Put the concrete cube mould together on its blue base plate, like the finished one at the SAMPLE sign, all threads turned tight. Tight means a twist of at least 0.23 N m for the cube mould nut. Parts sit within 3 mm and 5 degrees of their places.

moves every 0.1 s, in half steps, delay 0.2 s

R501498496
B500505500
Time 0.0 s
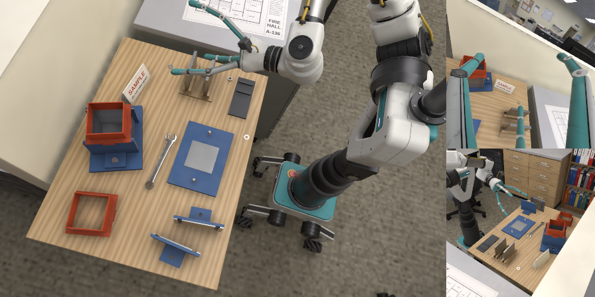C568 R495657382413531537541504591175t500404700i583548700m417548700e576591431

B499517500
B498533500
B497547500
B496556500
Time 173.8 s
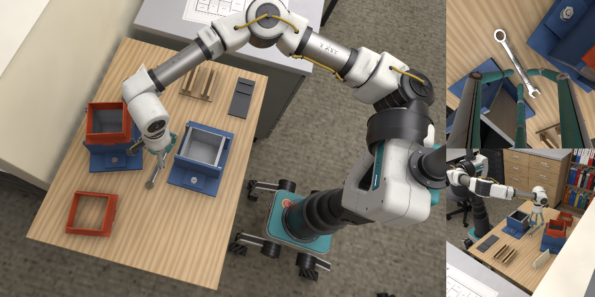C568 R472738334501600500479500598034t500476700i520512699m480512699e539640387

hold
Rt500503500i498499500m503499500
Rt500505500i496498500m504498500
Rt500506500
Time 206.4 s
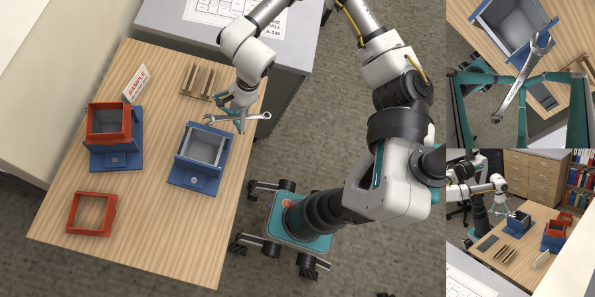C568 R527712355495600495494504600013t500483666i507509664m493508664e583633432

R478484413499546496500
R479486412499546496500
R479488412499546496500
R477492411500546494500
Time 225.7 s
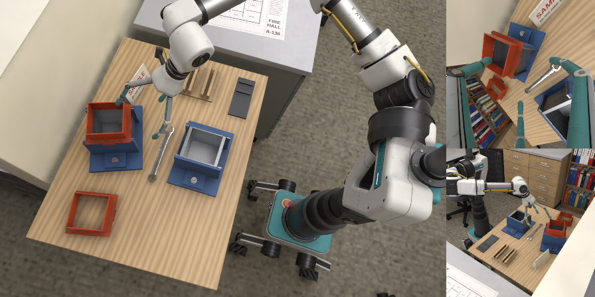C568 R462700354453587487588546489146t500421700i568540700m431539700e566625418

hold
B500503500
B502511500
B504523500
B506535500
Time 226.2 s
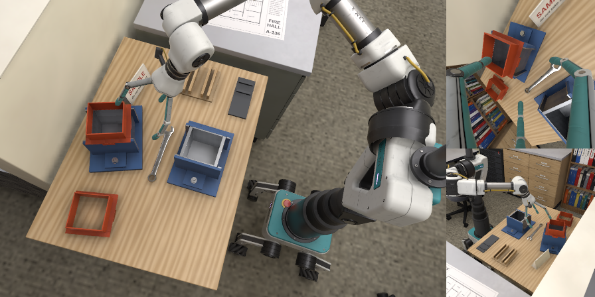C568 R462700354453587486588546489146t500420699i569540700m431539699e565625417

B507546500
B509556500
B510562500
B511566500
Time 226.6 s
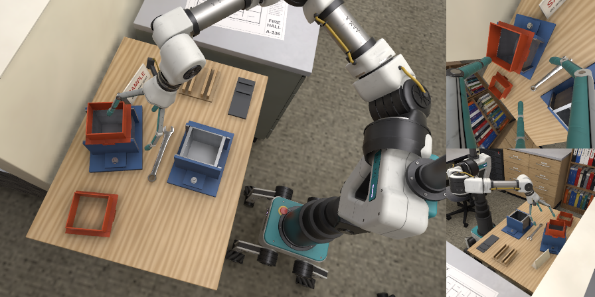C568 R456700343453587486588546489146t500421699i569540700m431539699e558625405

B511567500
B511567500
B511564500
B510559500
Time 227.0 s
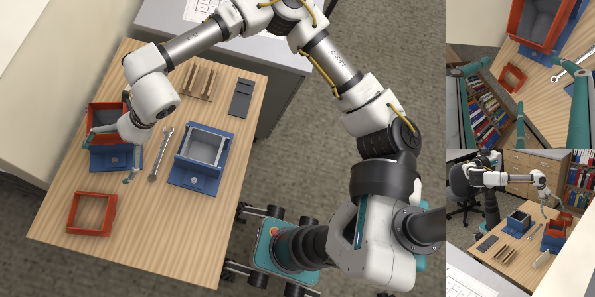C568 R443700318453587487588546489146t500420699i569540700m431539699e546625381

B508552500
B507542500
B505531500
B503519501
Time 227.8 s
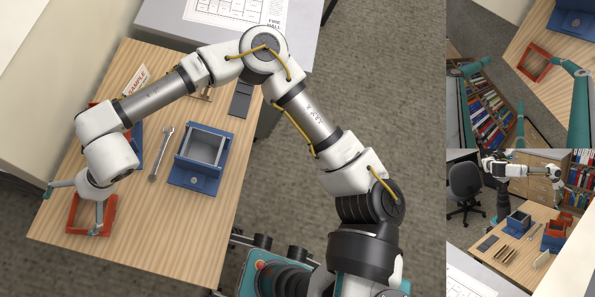C568 R428700287453587487588546489146t500420699i569540700m431539699e532625352

hold
hold
hold
hold
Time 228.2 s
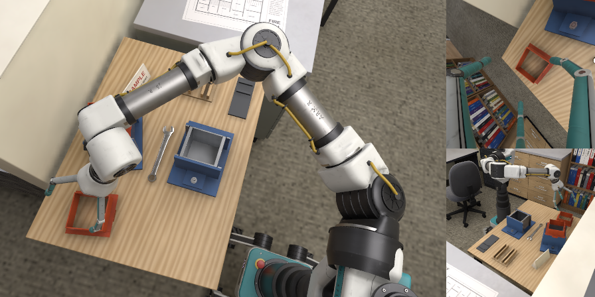C568 R428700289453587486588546489146t500420699i569540700m431539699e532625353

hold
hold
hold
hold
hold
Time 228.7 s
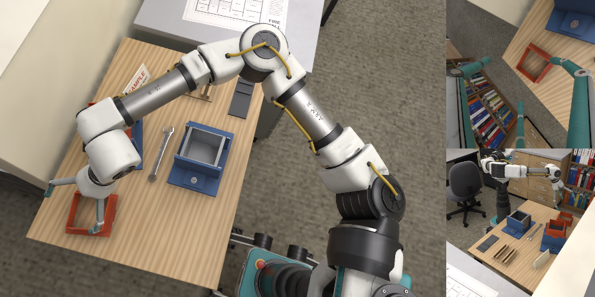C568 R428700288453587487588546489146t500420699i569540700m431539699e532625352

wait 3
R495514496503500491500
R489532494507500481500
R479556493509500469500
R473568492511500464500
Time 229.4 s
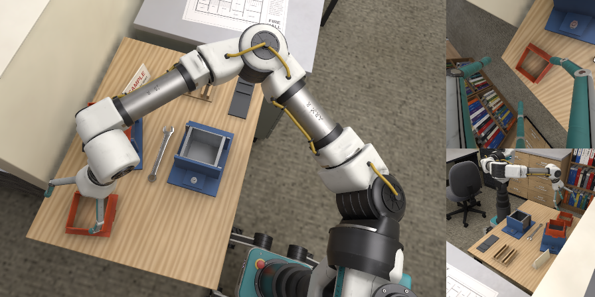C568 R428701288455589487589544490146t500420699i569540700m431539699e531625352

R471576492512500462500
R472576490512500460500
R474578491512500460500
R476578489512500462500
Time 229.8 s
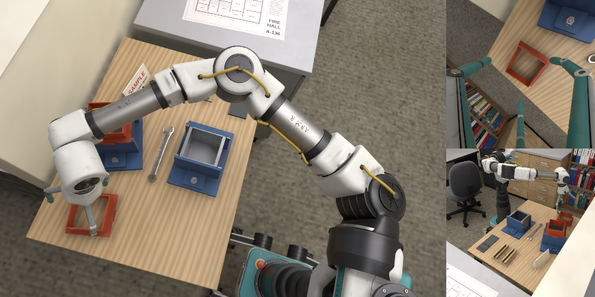C568 R424714288475597493597525492146t500420699i569540700m431539699e520630341

R482578491511500470500
R490576492508500477500
R497568497
R501554498
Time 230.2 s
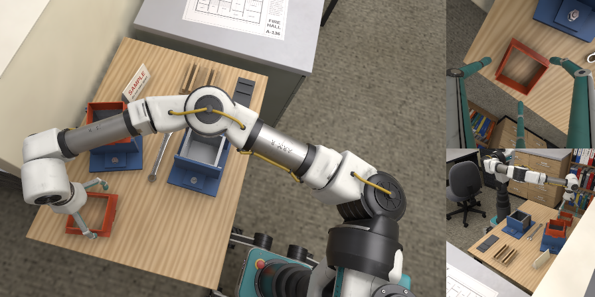C568 R422728287497600499600503493146t500420699i569540700m431539699e507640324

R503534499
hold
hold
Rt500503500i499499500m503499500
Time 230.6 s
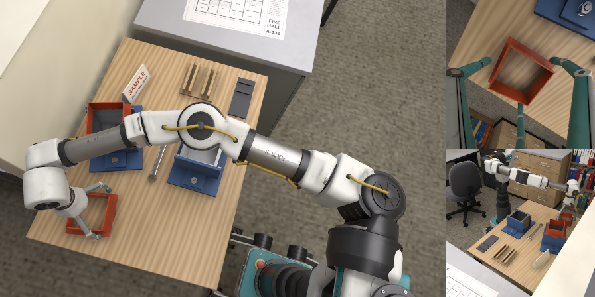C568 R422737287500600500600500493146t500420699i569540700m431539699e504646318

Rt500509500i494496500m507496500
Rt500512500i491494500m511494500
Rt500512500i490495500m511494500
Rt500512500i490495500m511494500
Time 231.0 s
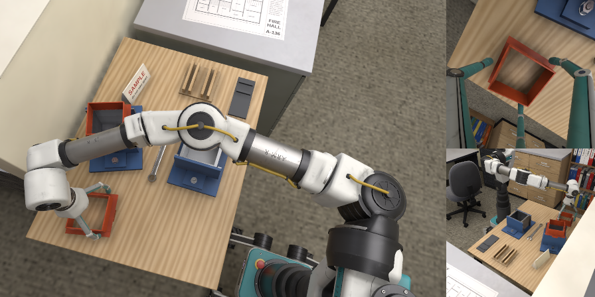C568 R422737287500600500600500493135t500427699i565537700m436537699e504647319

Rt500511500i490495500m500500501
Rt500505500i501500500m499500500
Ri497499500m504498500
Rt500510500i486492500m519489500
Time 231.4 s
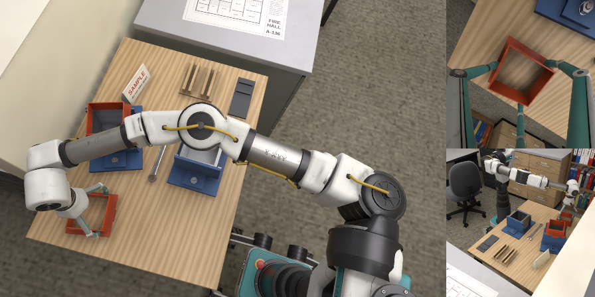C568 R422737287500600500600500493116t500441699i557533700m441534700e504647319

Rt500520499i472485499m530483499
Rt500525498i466481498m536480498
hold
Ri466483497
Rm535482497
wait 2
R504478499
R508458503
R523430513500502500500i466484497m536483497
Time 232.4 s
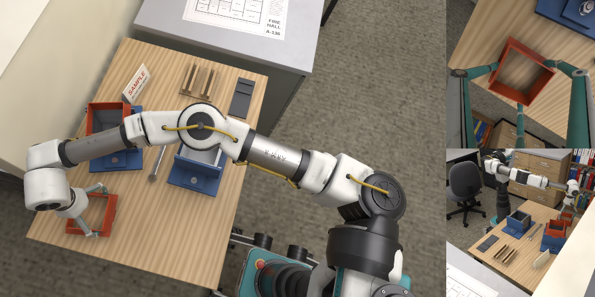C568 R422737287500600500600500493111t500443699i556531700m443532699e504647318

R546410525500506500500t500519498i465484497m537484497
R575408540500508500500t500516499i469487498m533487498
R592410552500508500500t500514499i471488498m531488498e565432596
R604422559500508500500t500513499i472490499m530489499e577438600
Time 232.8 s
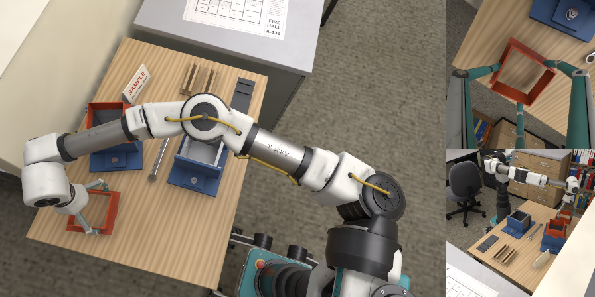C568 R425729289500600500600500492108t500447699i556531700m443531700e507641323

R609430563501506498500t500512499m529490499e584448596
R613442564501506498500i472491499m529491499e586458591
R615448565501506498500
R617454565499508497500m530490499
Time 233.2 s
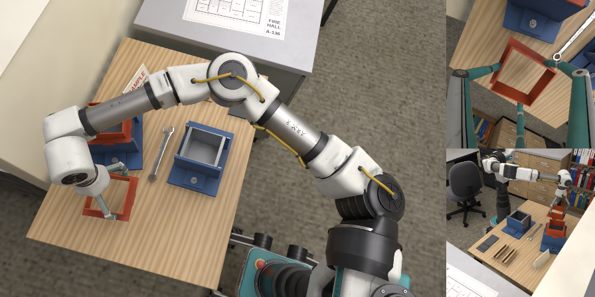C568 R441716298499600500599501487109t500447699i556532700m443532700e519630341

R619456566499508497500
R619460566499508497500t500511500i472491499m529491499
R619466566501508498500
R618472568501508496500
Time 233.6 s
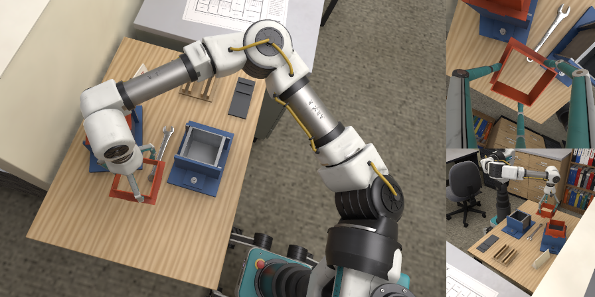C568 R460709310499600500599501483109t500448699i557532700m444533700e537624356

R620478569501508496500t500510499i471492498m530490498e619506558
R619484566i469491498m531490498
R617490565501506498500
R607498558501506498500t500509499i470492498m530491498
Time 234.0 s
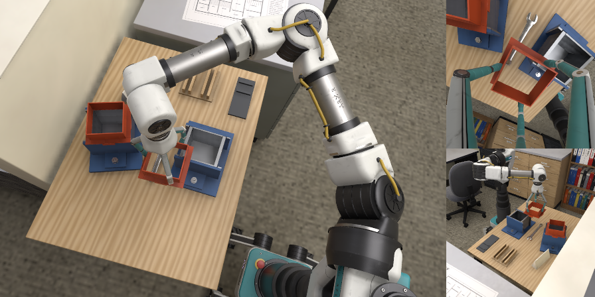C568 R480705322499600500598501478109t500448700i557533700m444533700e557624367

R592502552501506498500
R573506539t500507500i471492499m529492499
R556508529501504498500
R533504514t500505500i472493499m528492499
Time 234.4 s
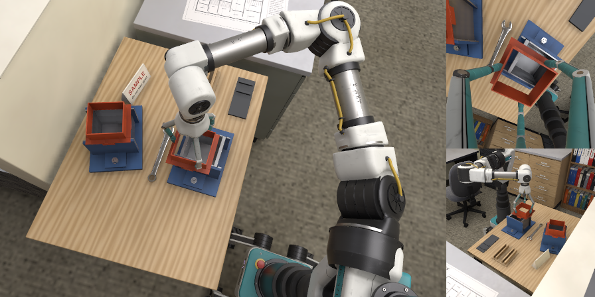C568 R498705333499600500597501475109t500449699i556534700m444534700e577629375

R515500505t500506500i471493499m529492499
Rt500508499i469492498m531491498
Ri468491498m533491498
hold
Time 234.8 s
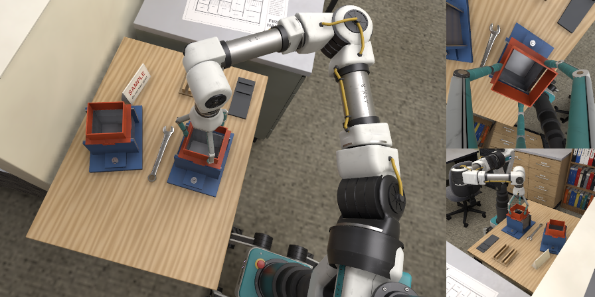C568 R505706337500600501596500473109t500448700i556534700m444534700e585632376

Ri469492498m532492498
Rt500506500i470493499m531492499
Rt500505500m530493499
R501492496i471494499
Rt500506500i470493499m530492499
Rt500507499i467492498m533491498
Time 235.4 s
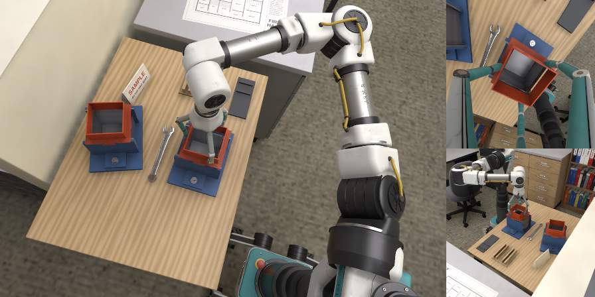C568 R505707337500600501596500473109t500448699i557534700m444534700e585632376

Rt500508499i466491498m534491498
Ri467492498m533491498
Rt500507500m533492498
Rt500506500i469493498m532492498
Rt500505500i470493499m530492499
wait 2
Rt500507499i469492498m532492498
Ri467492498m533492498
hold
Rt500506500i468492498m532492498
Ri469493498m531492498
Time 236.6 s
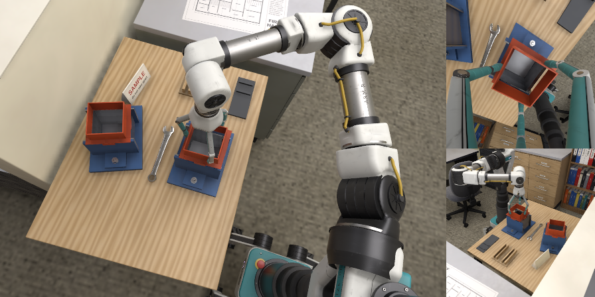C568 R505706337500600501596500473109t500449699i556534700m444534700e585632376

Rt500505500i471493499m530492499
R499494496499500502500
R498496495500500506500i470493499
R496496494501500509500i469492498m531492498
R495496496501500509500t500506500m532492498
R497498497i468492498
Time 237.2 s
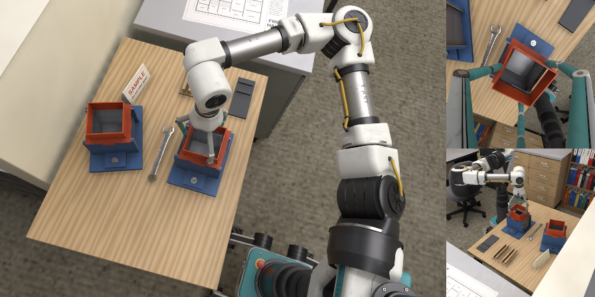C568 R505707337498600500596502473109t500449699i556534700m444534700e585633376

R499502497
R501506496
R501506496
R501506496
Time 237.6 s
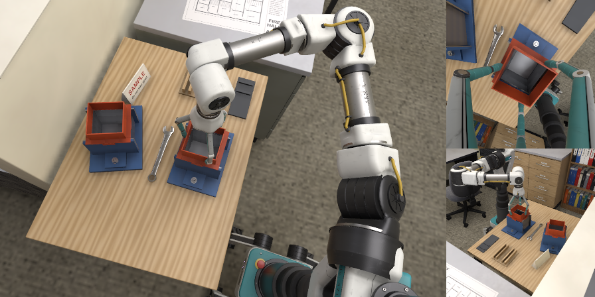C568 R504708337495600501596505473109t500449700i556534700m444534700e586633377

R501506496
R501508496
R501506496
hold
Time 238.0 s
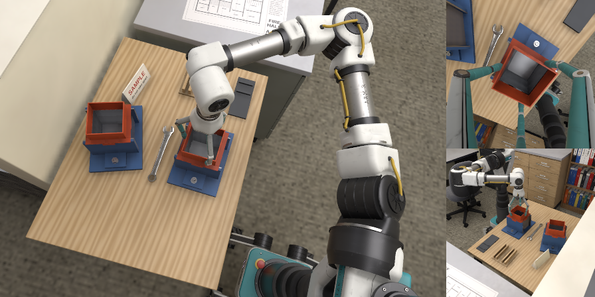C568 R504710337495600501596505473109t500449700i556534700m444534700e586634377

R501500496
Ri469493498
hold
Rm531492498
hold
Ri469493499
Ri470493499m530492499
Rt500505500
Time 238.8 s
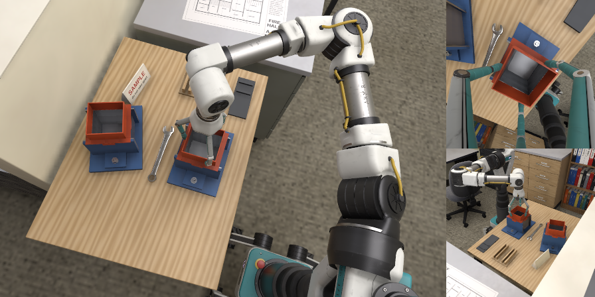C568 R504711337495600501596505473109t500449700i557534699m444534700e586634377

hold
hold
R501494498
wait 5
R501494496
hold
R501498496t500504500i479494500m521494500
Rt500501500i494499500m506498500
Rt500499500i501500500m499500500
Rt500499500i501501500m499501500
Rt500498500i501501500m499501500
Rt500497500i501502500m498502500
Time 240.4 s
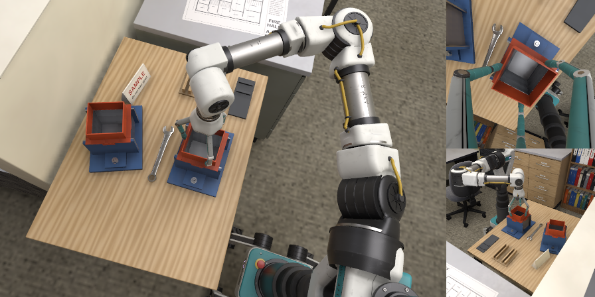C568 R504710337495600501596505473114t500447700i559535699m442535700e586634377

Rt500492500i505503500m494503500
Rt500482500i510506500m490505500
Rt500483500i509504500
Ri504501500m496501500
R501490498i499498500m501499500
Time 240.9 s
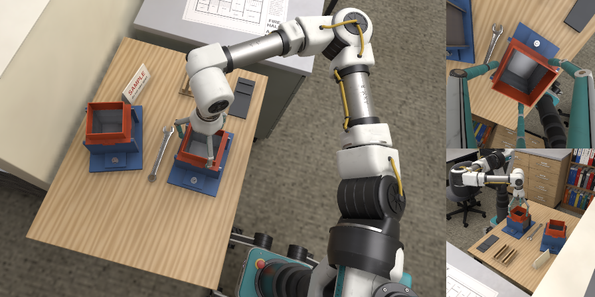C568 R504710336495600501596505473134t500433700i566540700m434539700e586634377

R501466498i497498500m503498500
R501436496503500503500i497498500m504498500
R503410497508500513500i496498500m503498500
R504396495515500523500
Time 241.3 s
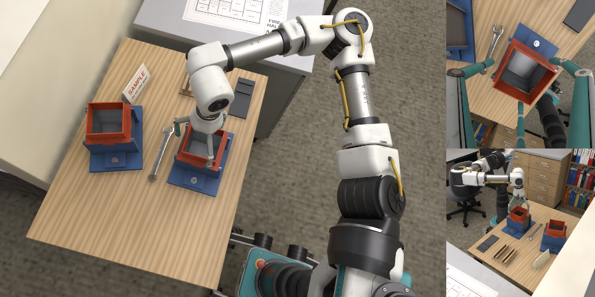C568 R504708337495600501596505473138t500427700i567539699m434538700e586634377

R503394497521500531500
R501402498523502532500
R496418499521502529500e530486498
R496438501515502523500e524490498
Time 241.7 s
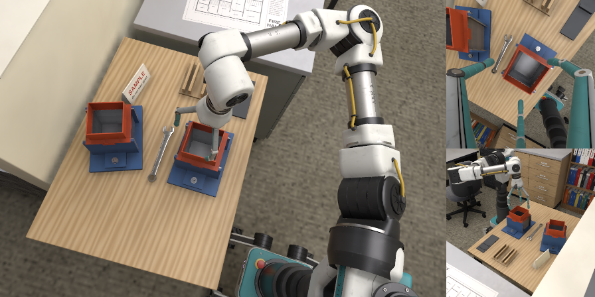C568 R503689337480597511594523475134t500427700i564537699m436537700e591631376

R496462499510500514500e516492497
hold
hold
R501496498
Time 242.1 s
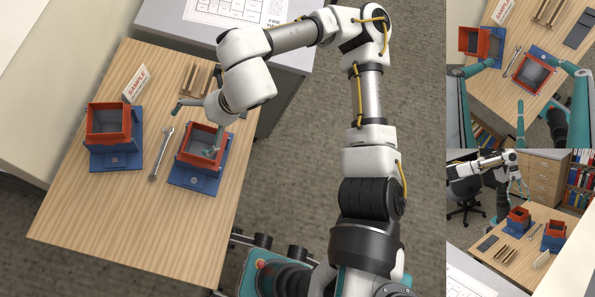C568 R502681338470594518591534476134t500427700i564537699m436537700e594629376

hold
hold
hold
hold
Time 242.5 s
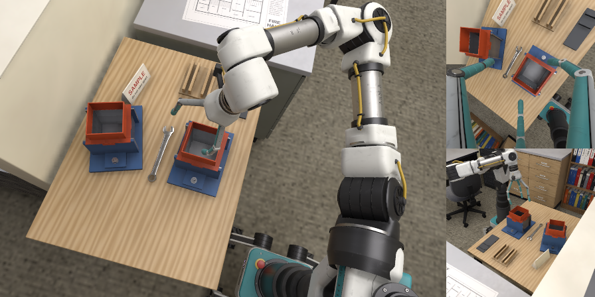C568 R502681338470594518591534476134t500427700i564537699m436537700e594628376

hold
hold
hold
hold
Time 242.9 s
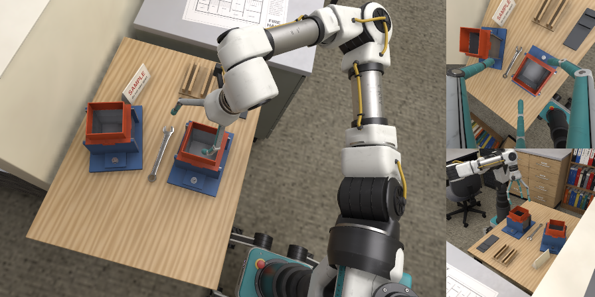C568 R502681338470594518591534476134t500427700i564537699m436537700e594628376

hold
hold
hold
hold
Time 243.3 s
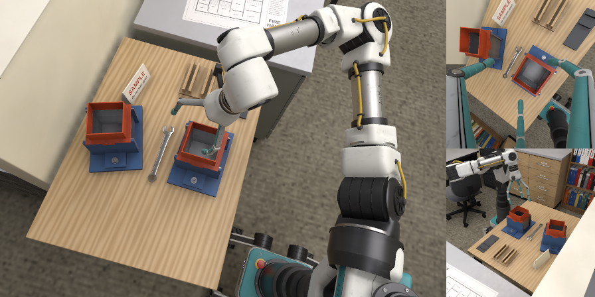C568 R501681338470594518591534476134t500427700i564537699m436537700e594628376

done
